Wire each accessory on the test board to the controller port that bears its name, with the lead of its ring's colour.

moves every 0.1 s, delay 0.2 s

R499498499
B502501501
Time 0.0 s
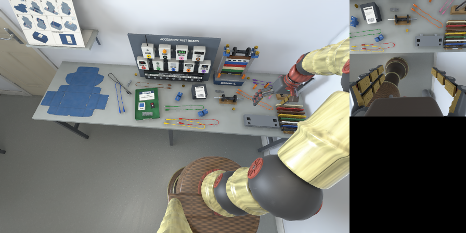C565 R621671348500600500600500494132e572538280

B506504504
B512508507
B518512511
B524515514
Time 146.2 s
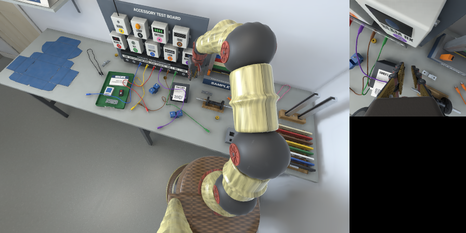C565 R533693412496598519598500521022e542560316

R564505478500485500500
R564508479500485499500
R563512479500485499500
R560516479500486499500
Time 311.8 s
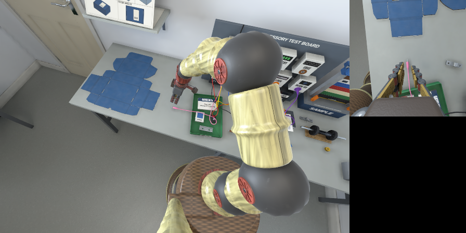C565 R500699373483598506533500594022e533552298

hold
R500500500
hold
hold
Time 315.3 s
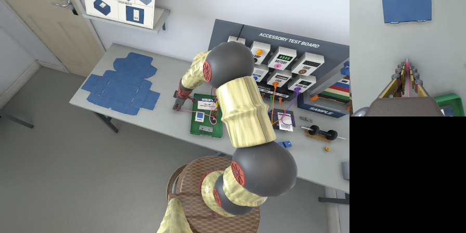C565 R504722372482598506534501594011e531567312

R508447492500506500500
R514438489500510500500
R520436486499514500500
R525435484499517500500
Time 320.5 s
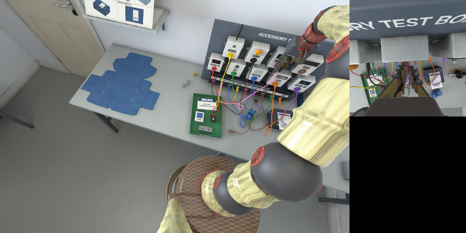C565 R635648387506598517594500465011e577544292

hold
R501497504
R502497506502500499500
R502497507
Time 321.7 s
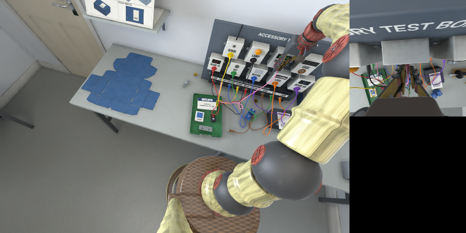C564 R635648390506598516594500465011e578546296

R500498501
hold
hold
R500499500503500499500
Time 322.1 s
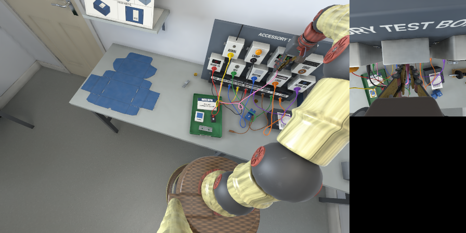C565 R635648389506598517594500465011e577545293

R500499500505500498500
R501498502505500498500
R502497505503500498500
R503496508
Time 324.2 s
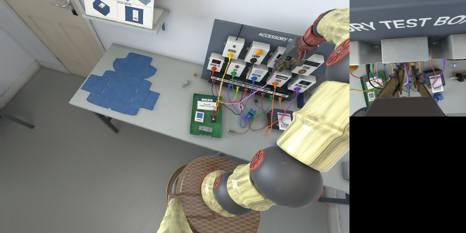C565 R635649388508597522594501465022e576544290

R499497498
R497491492
R494484483
R489479471500498500500
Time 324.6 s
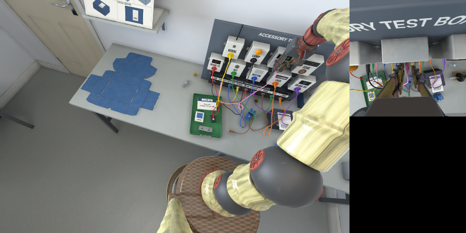C565 R635649388508597522594500465022e576544290

R484480461500494500500
R479493453499486500500
R475507448499479500500
R473517445499475500500
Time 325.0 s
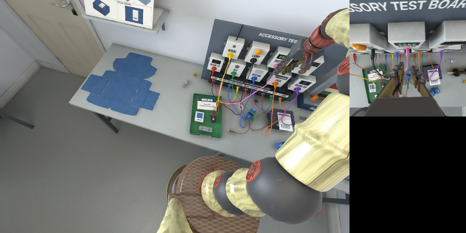C565 R631642377507597523595500469022e570538280

R472518446499474500500
R470519448498473500500
R467520453498473500500
R462522464498474500500
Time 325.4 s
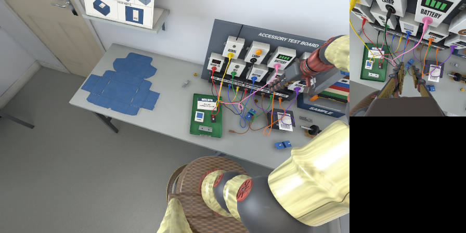C565 R621647356500597523600499502022e562534266

R458525474499474500500
R460533483499474500500
R467543487499474500500
R476551489499474500500
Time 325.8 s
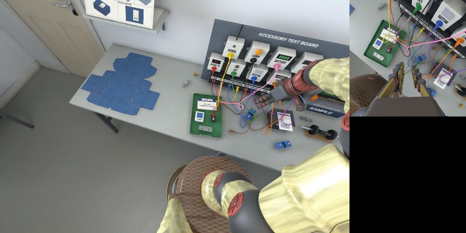C564 R603659340492598520590499543022e556534258

R481554488499474500500
R485556487499474500500
R487556486500475500500
R489552487500478500500
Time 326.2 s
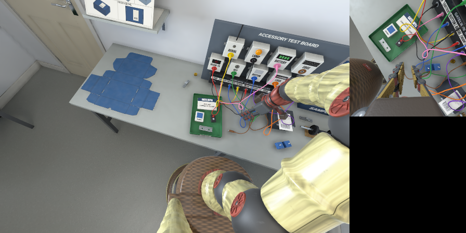C565 R593681336486598513568500573022e560538264

R491544488501481499500
R493533491501485499500
R495523493500489499500
R497511497
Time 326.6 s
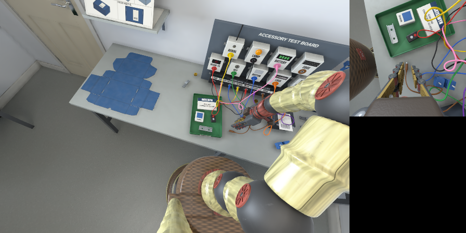C565 R589702331482598508542500591022e567547275

R499503498500498500500
hold
hold
hold
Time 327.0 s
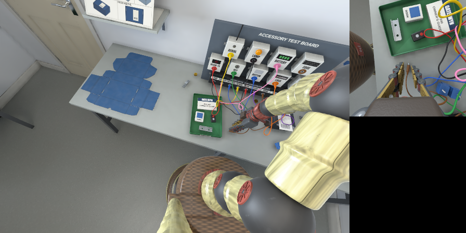C565 R588707330482598506535500594022e570550279

hold
R502504498500503500500
R505510497500506500500
R508518495500510500500
R510521496501511500500
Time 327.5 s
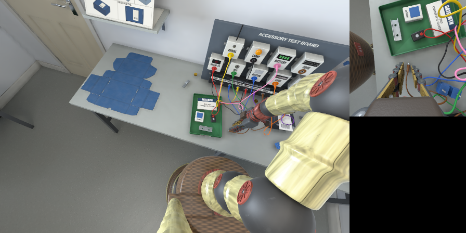C565 R588707330482598507537500593022e570550279

R508523495501509500500
R505521497500506499500
R502519498500503499500
R500514499
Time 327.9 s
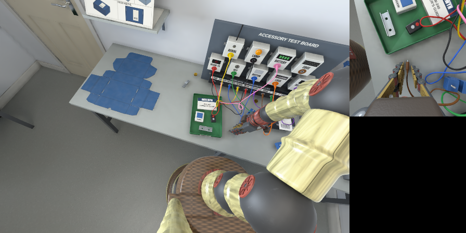C565 R592715329483598509548500588022e575556283

R499507499
hold
hold
R499502499500500500478
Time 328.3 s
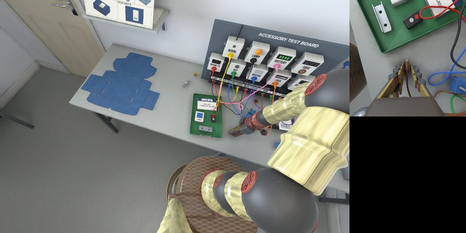C565 R592722328483598510551500586022e577560285

hold
hold
hold
hold
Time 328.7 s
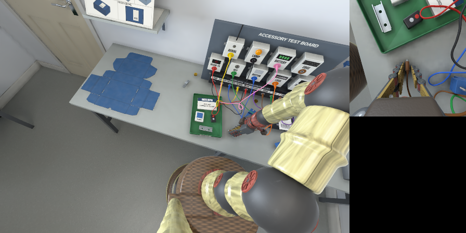C564 R593722328484598509551500586022e577559286

hold
R501501502
hold
hold
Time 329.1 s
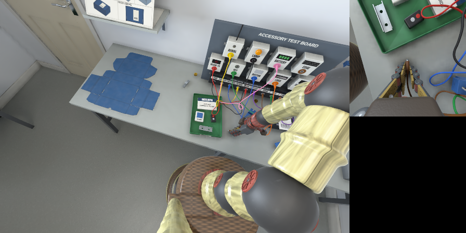C564 R592722328484598509551501586011e577560287

hold
R501501501502499500512
hold
hold
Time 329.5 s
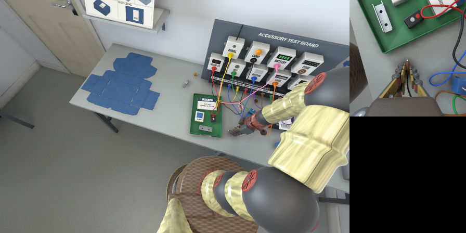C564 R592722328483598509552501586010e577560287

hold
R500501500
hold
hold
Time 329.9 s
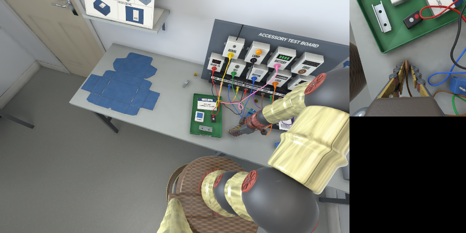C565 R593722328484598509551500586022e577560286

hold
R499502499500500499500
R499501499499500497500
R498500499497500494500e492498506
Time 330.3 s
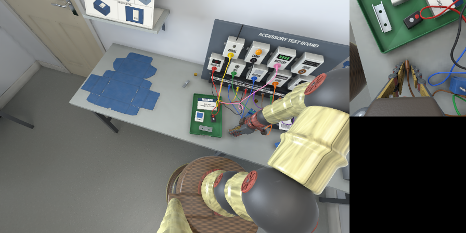C564 R593722328484598510551500586022e577560286

R498499498495500491500
R497498498493501488500
R497496500492501486500
R497495501492500486500
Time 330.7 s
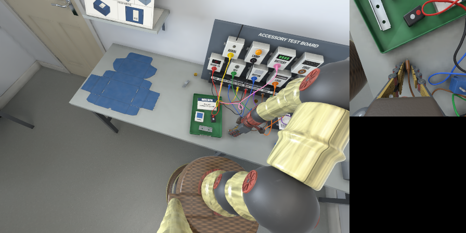C565 R592722328494600504551500586022e574558288

R498495500492500486500
R499495500492501486500
R499496499493501487500
R499496500495500490500
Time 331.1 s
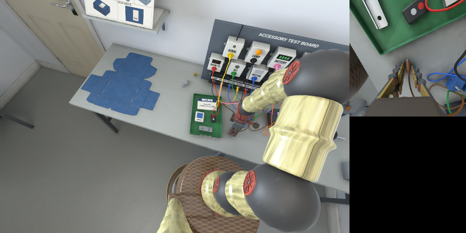C565 R591721328513599492551500586022e567557293

R499497500497500494500
R500498500
Re497506497
R501499499500500500500
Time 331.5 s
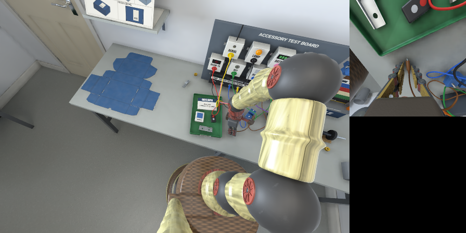C565 R591720329525596485552500586022e561560295

hold
R500499499
hold
hold
hold
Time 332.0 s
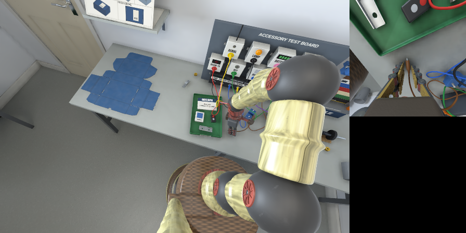C565 R591720329525596485552500586022e561560294

R501499498
hold
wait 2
R499498500498498497500
R498497501497496495500
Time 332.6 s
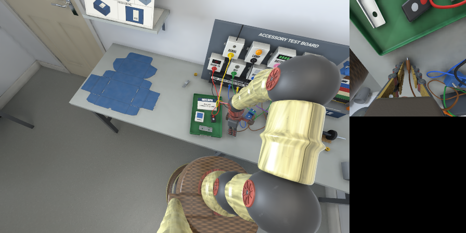C565 R591720328525596485552500586022e561560294

R496497502496493492500
R496497502495492490500
R496497502496492491500
R497497502497494493500
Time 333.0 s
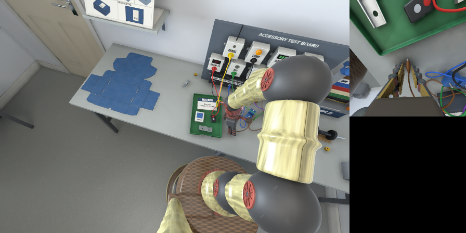C565 R590720329532593483547500588022e558562295

hold
hold
hold
hold
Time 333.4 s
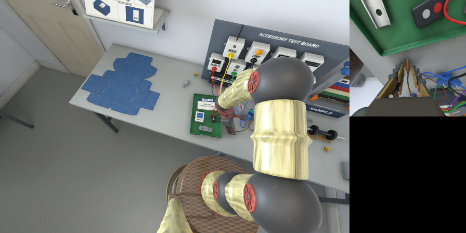C565 R589719330543588482539500592022e554564297

R501498500500500500478
hold
hold
R500499499
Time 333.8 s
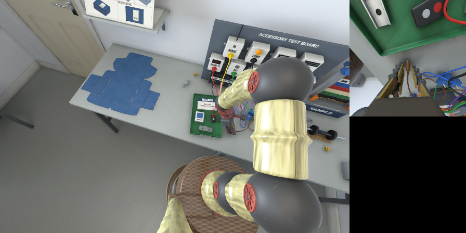C565 R589719330543588482539500592022e553564297

hold
hold
hold
hold
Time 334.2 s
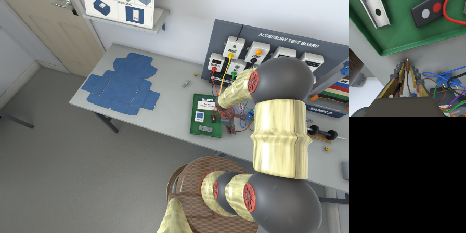C565 R589719330543588482539500592017e553564297

hold
hold
hold
hold
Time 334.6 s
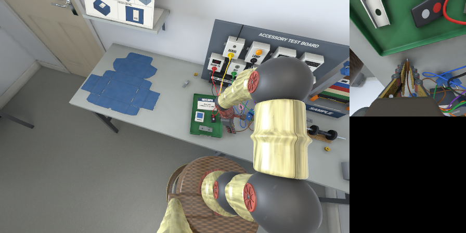C565 R589719330543588482539500592011e553564297

R501488499e499494492
R502475498e500486483
R508461493501504502500
R516454487502509504500
R528452481503515506500
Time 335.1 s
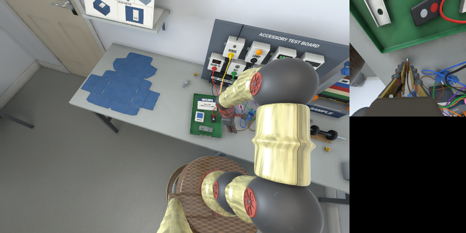C565 R589715330543588482539500592011e553561293

R538452476504521508500
R544451477505524509500
R546450482506524508500
R545448489506524507500
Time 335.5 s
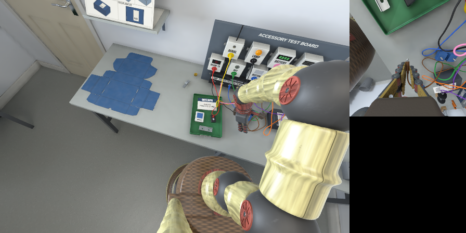C565 R599696323532593480556499583011e558548278

R545447496507525507500
R545446502508524506500
R545446507509524505500
R543448514509524504500
